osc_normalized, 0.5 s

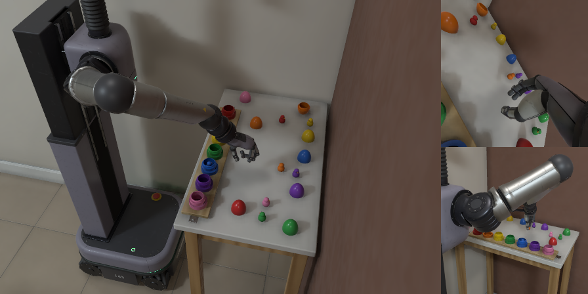R 515 -128 892, 2 -1 -100, 96 26 2, 23, tips 12 22 105, 20 57 106, 6 57 105, -9 34 55. Base. Camera 646 -998 1796, -16 70 -70, 97 23 0

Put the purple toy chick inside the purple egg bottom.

[0.659, 0.116, -0.002, 0.006, 0.025, -0.157, 0.45, 0.000, 0.000, 0.000, 0.000, 0.000, 0.000, 0.000, 0.000, 0.000, 0.000, 0.001, 0.006, 0.000, 0.000, 0.000]
